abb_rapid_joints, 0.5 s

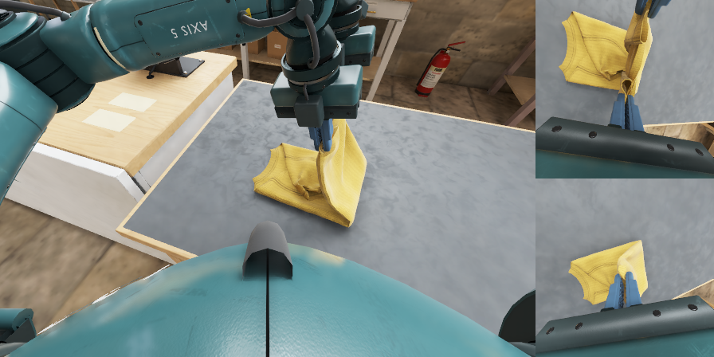R joints 121 16 -124 76 -58 92 70, 506 -146 1029, -12 -23 -97, -39 -88 26, 6. L joints 95 10 -78 100 -86 84 69, 380 -94 1029, 4 -30 -95, -37 -89 26, 4. Torso joints 361. Base. Head 0 52. Camera 105 0 1282, 62 0 -79, 0 -100 0
T_ROB_R: MoveAbsJ [121.4,16.1,-124.0,75.6,-58.3,91.8,70.4], vmax, fine, tool0;
T_ROB_R: g_MoveTo 6.3;
T_ROB_L: MoveAbsJ [94.8,9.8,-78.4,99.7,-85.9,84.0,69.4], vmax, fine, tool0;
T_ROB_L: g_MoveTo 3.6;
Set_torso [360.9];
Set_base [0.0,0.0,0.0];
Set_head [0.0,51.9];

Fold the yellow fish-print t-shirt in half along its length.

T_ROB_R: MoveAbsJ [117.1,8.9,-124.9,68.6,-58.8,93.5,70.9], vmax, fine, tool0;
T_ROB_R: g_MoveTo 5.0;
T_ROB_L: MoveAbsJ [90.0,16.7,-78.4,103.7,-87.4,79.9,65.5], vmax, fine, tool0;
T_ROB_L: g_MoveTo 0.0;
Set_base [-0.1,-0.1,0.0];
